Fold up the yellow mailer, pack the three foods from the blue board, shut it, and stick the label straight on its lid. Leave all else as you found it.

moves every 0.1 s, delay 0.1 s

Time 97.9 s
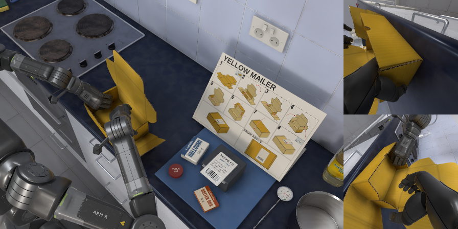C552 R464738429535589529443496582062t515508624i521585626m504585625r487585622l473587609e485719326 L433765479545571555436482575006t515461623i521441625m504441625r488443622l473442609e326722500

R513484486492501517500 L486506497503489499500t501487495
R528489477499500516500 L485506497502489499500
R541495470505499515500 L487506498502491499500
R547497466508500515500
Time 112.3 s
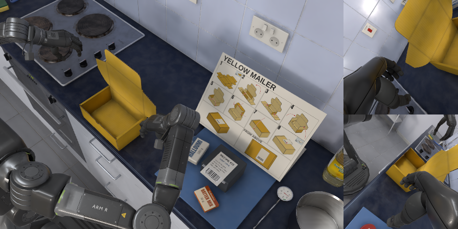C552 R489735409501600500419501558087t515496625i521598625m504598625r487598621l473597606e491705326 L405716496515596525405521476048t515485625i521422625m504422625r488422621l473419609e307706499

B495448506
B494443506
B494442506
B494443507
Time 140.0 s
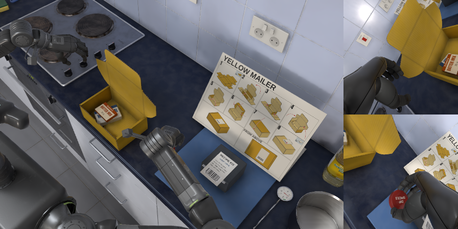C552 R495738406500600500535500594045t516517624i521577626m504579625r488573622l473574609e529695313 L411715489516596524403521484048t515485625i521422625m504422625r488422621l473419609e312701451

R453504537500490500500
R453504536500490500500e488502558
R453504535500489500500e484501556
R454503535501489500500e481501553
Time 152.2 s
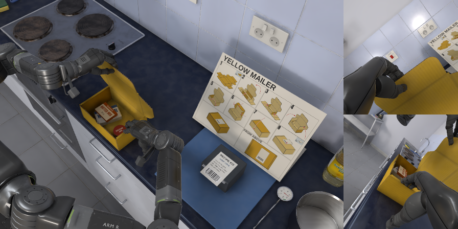C552 R470753421477595523434467568096t515492624i521603625m504604625r488602622l472602604e494712319 L450702464555572541442569457000t516459625i521443625m504445625r487446622l472443610e352707482

L496525499517500477500t504467482r501507497e481540493
Rm500497500 L497530500517499476500t503476489i500514495m500508496r501505498l501503499e482544490
Ri501501499m500497500 L498534501516499477500t501493498i502505499m500503499r500502499l501501500e484545486
Ri501501499 L499535502515499479500t500502501i502499500m500501500r500499500l500498500e487539486
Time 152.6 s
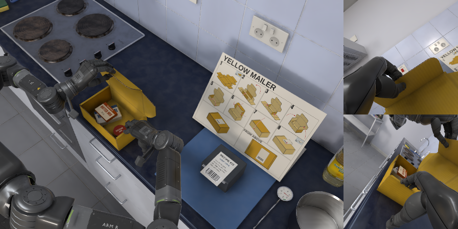C552 R469753421477595524434467568095t515492624i520601626m504603625r488602622l472602604e494712319 L449707462573541554467591476000t515456623i520443625m504445626r487445622l473443609e344721480

Ri501502498 L499532501511500485500t500502500i500498500m500499500l499497500
Ri501504498 L499530498507500491500t500502500i500497500m500499500r500499500l499496500
Ri501505498m501496501 L500525489500500500500t500503500i500497500m500499499r500499500l500496500
Ri501505497 L502523481494500508500t500508500i500494500m500496499r501496499l500493500
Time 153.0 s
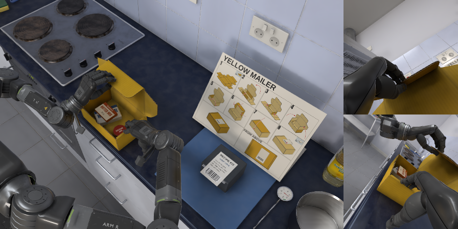C552 R469753421477595523434467568095t515492624i521602625m504603625r488602622l472602604e494712319 L448717461579519558485598489004t515459624i521441625m504441627r487442623l472440610e340733476

Ri501506497 L502519483488500515500t500513500i500489500m500491498r500490499l501492500
Ri501507497 L501517491485500519500t500519499i500485500m501489498r501485499l500491500e508497500
Ri501507497 L501515500483500523500t500520500i500482500m501484497r501481498l500487500e506488506
Ri501507497 L501513504483501524500t500519500i500482500m501483497r501480497l499482500e507482508
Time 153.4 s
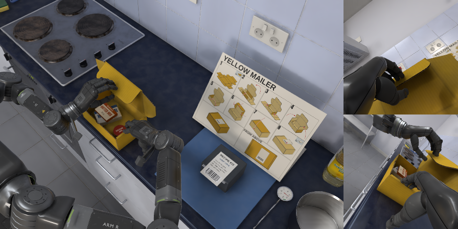C552 R470753421477595523434467568096t515492624i521604625m504603625r488602622l472602604e494712319 L448725455573541554467591475033t515475624i521427625m504426625r487429622l473430610e343735474

Ri501506497 L501509505483502524500t500518500i500482500m500479496r500485499l500483500e507479509
Ri500504498m500495501 L501505504483503524500t500518500i500482500m500478497r500485500l501485498e508476510
Ri499498501 L500501503483506525500t500518500i500482499m500480496r500485501l501487496e506472512
Ri499496501 L497495502483509525500t500514500i500486498m500488502r500485501l500486494
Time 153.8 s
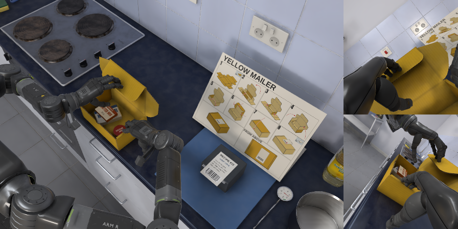C552 R469753421478595523434468568096t515492624i522606624m504603625r488602622l472602604e494712319 L448729456559569542444573461075t515495624i521406625m505403622r488408621l472411609e345728477

L490480499485515525500t500510499m500499504r500489500l499490495
R499501500499499499500t500497499i500499500m500498501r500504500l500502499 L484463495487520524500i500499500m500504505r500493500
R499487499501499499500i500501500m500499501 L485458497492521517500m500505503r500498500
R500471499503498499500t500497499m500500501e502489498 L490462501495520510500i500503501m500504501r500502500
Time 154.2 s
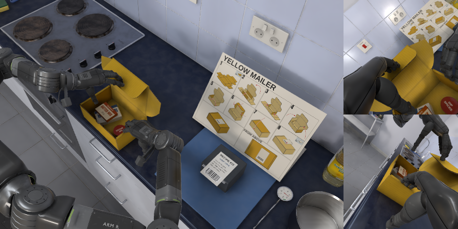C552 R469752421477594524433467567096t515491624i521604624m504602625r488605622l472603603e494712319 L443721455535592516415539464096t515510624i521393624m504394625r487391621l473399604e345713482

R501457501505497500500m500502500e503484498 L494468506497518505500r500504500
R503454502506497500500m500503500e503486502 L495469508498518503500t500501500i500501501m499501501r500502500l499497498
R505455504506497500500m500503499 L496472515500520499500i500499500m500498500
R506456505506497500500 L496475521502522495500m500498500
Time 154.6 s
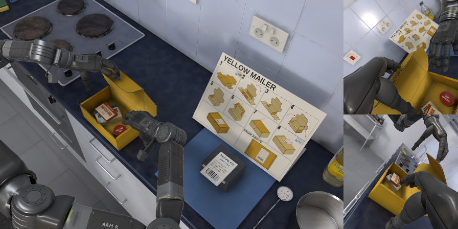C552 R471738421477593529431463562096t515489623i521605624m504604626r488606622l472604603e495708318 L441709456531595505406531485096t515511623i521395624m504396626r487394621l473399604e340703485

R507456506506497501500 L497477526503523492500
R507455506506497501500 L497477527503523492500
R508456506507497500500 L497478527503523492500
R508456506507497500500e503488513 L497479528503524491500
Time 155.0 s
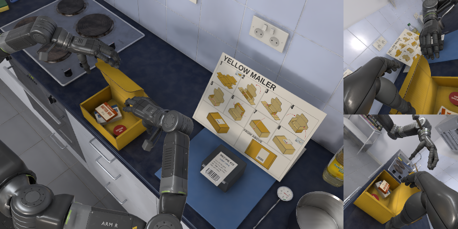C552 R474721424475590536429458557096t515488623i521605624m504605625r488606622l472604603e496705321 L441700466540592497409540515096t515511623i521395624m504395625r487394621l473400604e334702486

R508457507506497501500 L497485530503524491500
R508459510506497501500 L498493531504524491500
R507470520506497501500 L498506530504524492500
R506484530507497500500 L498516527504524491500
